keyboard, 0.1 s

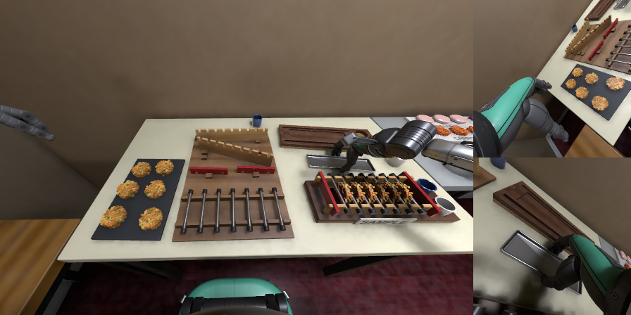R 354 409 352, 0 100 1, 11 -1 99, 53, tips 15 14 125, 24 82 125, 7 82 125, -10 41 59, -21 41 53. L -403 203 190, 1 100 0, -41 0 -91, 96, tips 15 12 123, 21 -106 124, 4 -106 125, -13 -107 122, -28 -104 102. Base. Camera 423, 0 74 67, 100 0 0

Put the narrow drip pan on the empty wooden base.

R> x14 ring -1 0 0 little 0 1 -1
